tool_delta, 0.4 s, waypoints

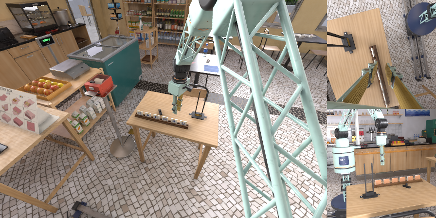R 95 667 715, -1 100 -1, -63 -1 -77, 32. Base. Camera 880, 0 68 73, 100 0 0

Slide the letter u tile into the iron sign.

R537440598501500457500 B500500500
